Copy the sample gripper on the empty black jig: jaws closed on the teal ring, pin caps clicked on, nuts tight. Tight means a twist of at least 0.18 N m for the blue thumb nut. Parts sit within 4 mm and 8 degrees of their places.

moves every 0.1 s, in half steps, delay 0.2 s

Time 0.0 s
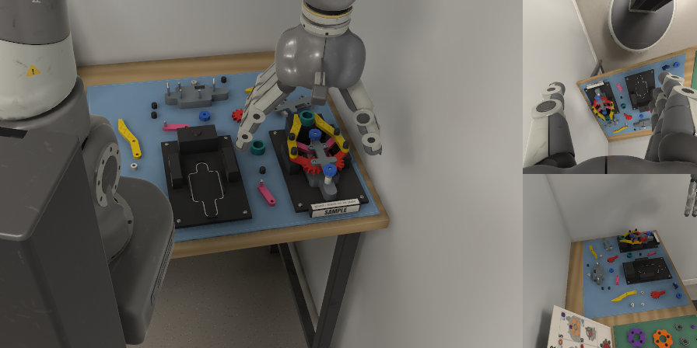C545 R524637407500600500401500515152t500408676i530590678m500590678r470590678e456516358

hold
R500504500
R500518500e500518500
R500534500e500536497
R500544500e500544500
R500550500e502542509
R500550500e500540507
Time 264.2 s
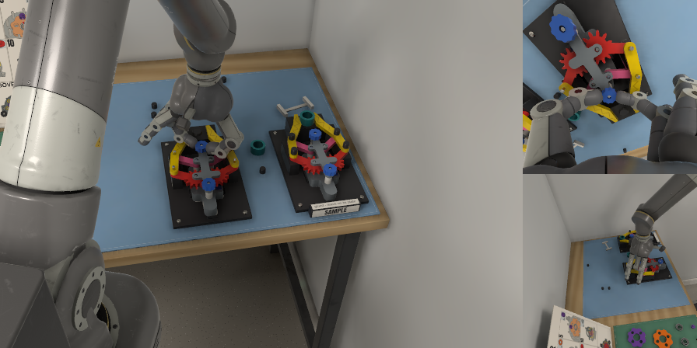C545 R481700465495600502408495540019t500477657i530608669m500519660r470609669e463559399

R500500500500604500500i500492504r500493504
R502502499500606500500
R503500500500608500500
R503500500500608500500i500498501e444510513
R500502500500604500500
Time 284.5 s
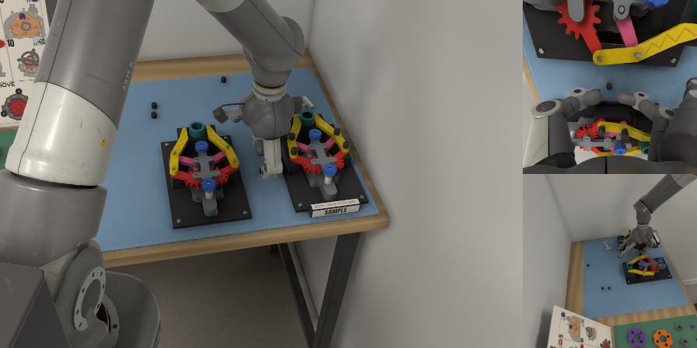C545 R512706464500600502477498597023t500475658i530624657m500522660r470624658e468567407

R500512503
R500524503
R501536502
R500538500501502502500e506522518
R499524498
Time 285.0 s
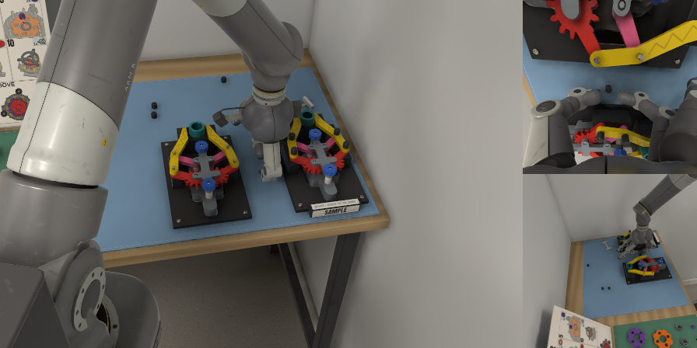C545 R513708464500600502478498597023t500475658i530625657m500522660r470625657e469569408

R500506500
hold
hold
Rt500505501m500495500
hold
Rm500495500
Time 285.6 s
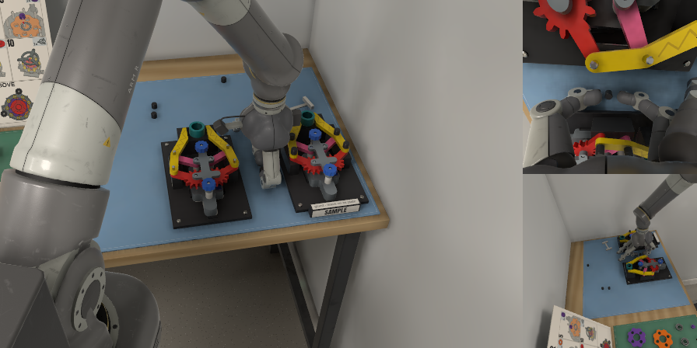C545 R513713464499600503478497598023t500476657i530625657m500522660r470625657e470572411

Rt500504500m500495500
Rm500495500
R498504501t500503500m500495500
Rt500499500m500499500
Rt500501499i500498502m500497498r500498502
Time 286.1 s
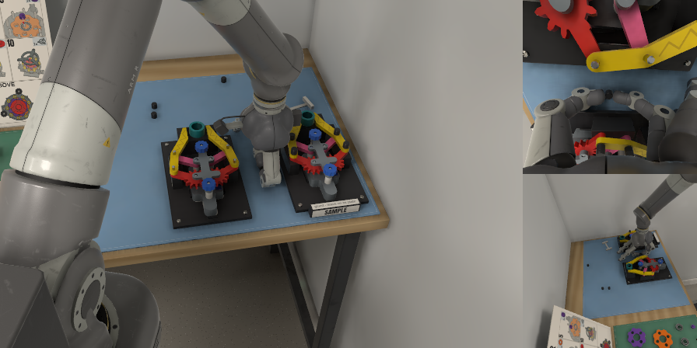C545 R513713464499600503478497598011t500480658i530625657m500514660r470625657e470572411

Rt500503498i500493506m500495496r500494505
Ri500493506m500494496r500493506
R498494501t500504499i500492506r500493506
R498478501i500492506m500495498r500492506
R500470500i500492506r500492506
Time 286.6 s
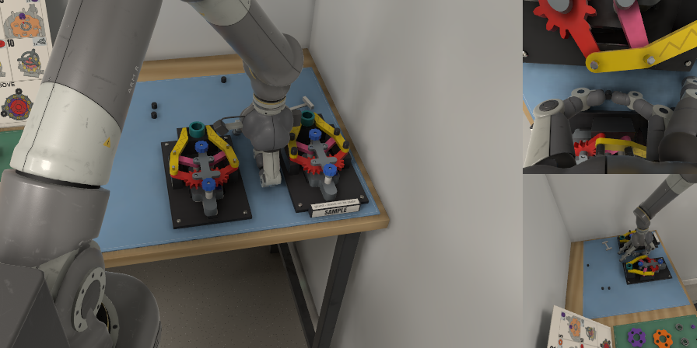C545 R513713464499600503478497598009t500481657i530619662m500512659r470619662e470572411

R502470499i500492505m500494498r500492506
R500482500t500504498i500492505r500492505
R500492500i500492505r500494504
R500498500i500492505r500497502
Ri500492504r500497502
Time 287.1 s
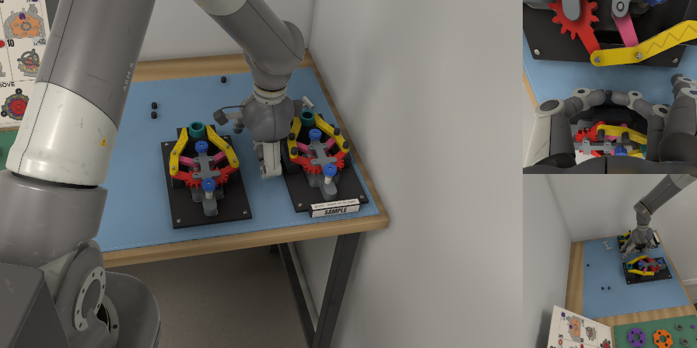C545 R512707464499600503478497598008t500481657i530606670m500512659r470607671e468569408

Rr500498501
R496492498500504500500
R491478495500514500500i500497501
R477458487499534498500i500497501r500498501
R461438479496560498500
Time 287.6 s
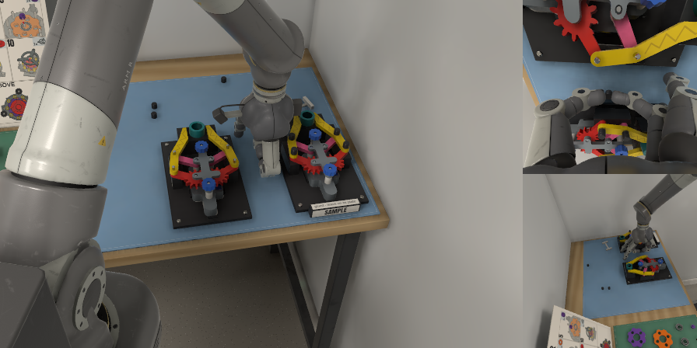C545 R512706464499600503481497598008t500481657i530597675m500512659r470604673e468568408

R450442475496574501500
R449468473496576501500
R460494478496562501500r500498501
R476510488497536500500
R491512495498516501500
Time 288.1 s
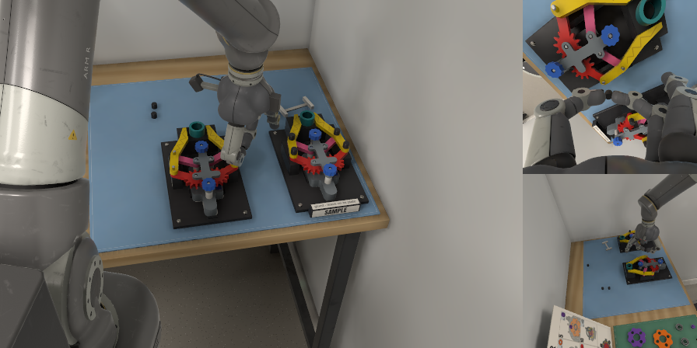C545 R501694458501600501540499592008t500481657i530595676m500512659r470602673e454560401

R499508496
R502502499500500500500
hold
hold
R500500500
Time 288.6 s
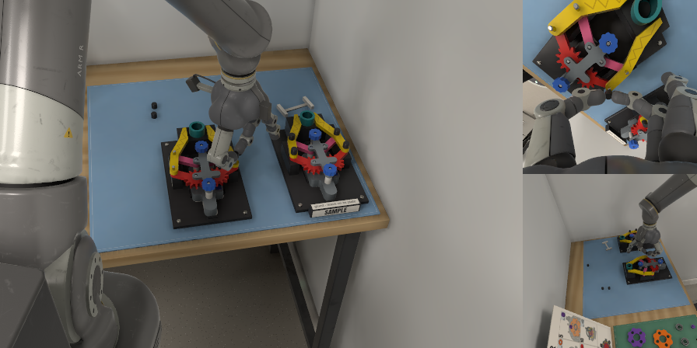C545 R499696456500600500550500586008t500481657i530594676m500512659r470601674e451560402

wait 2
R500504500t500508496i500504499m500489495r500501499
R500508500t500512494i500504498m500483491
R498514501t500513493i500501499m500481489r500499500
R498518501i500498501m500480488r500497501
R500520500r500496502
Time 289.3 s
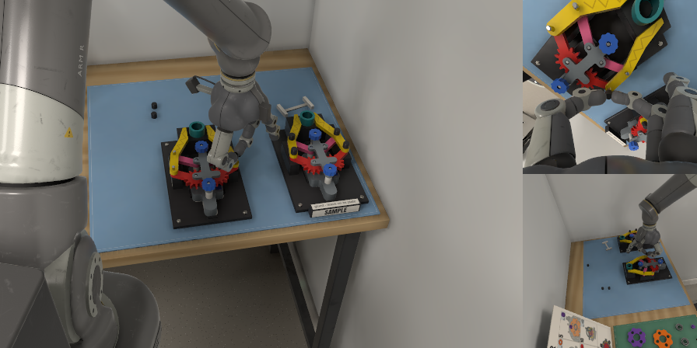C545 R499697457500600500550500587006t500482657i530598675m500512660r470601674e451560402

R502518499t500512494i500498501r500496502
R500514500
hold
hold
R501500502
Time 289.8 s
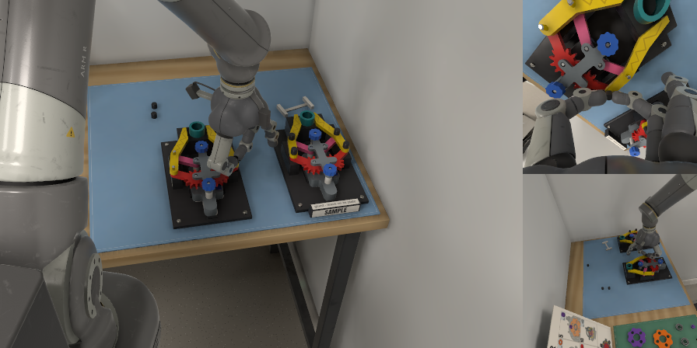C545 R499700457501600500550500587006t500483656i530595676m500512659r470596676e451562404

hold
hold
hold
hold
R500500500
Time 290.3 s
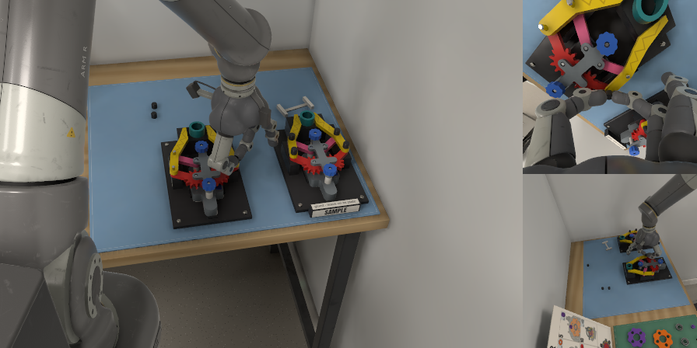C545 R499700457500600500550500587006t500483656i530595676m500512660r470596676e451562404

hold
hold
hold
R500500500
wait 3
R499508498t500508496m500485491r500499500
R499512498t500502499m500495498
R499512498t500499500m500500501r500501500
